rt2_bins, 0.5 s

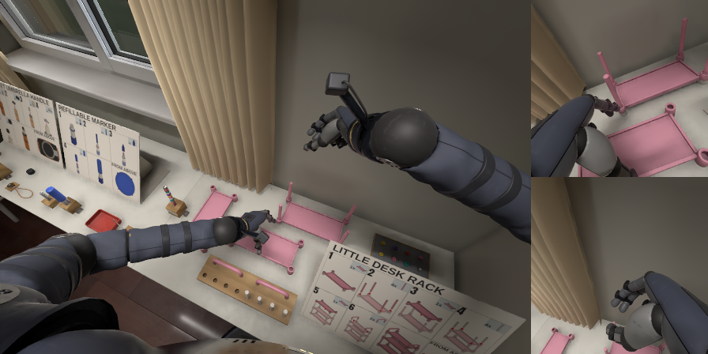R 498 -21 487, 15 57 -81, 97 -26 0, 24, tips 15 27 124, 24 66 126, 7 66 125, -10 40 66, -22 39 60. L 437 69 92, -8 -32 -95, -98 20 2, 96, tips 15 12 123, 24 -106 124, 6 -106 125, -10 -40 66, -21 -39 60. Base. Camera 122 13 846, 59 10 -80, 18 -98 0

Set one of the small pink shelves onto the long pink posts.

0 128 128 128 128 128 128 192 128 128 128 128 128 128 128 128 128 128 128 128 128 128 128 128 128 115 126 127 119 0 128 128 128 128 128 128 128 128 128 128 128 128 128 128 128 128 128 128
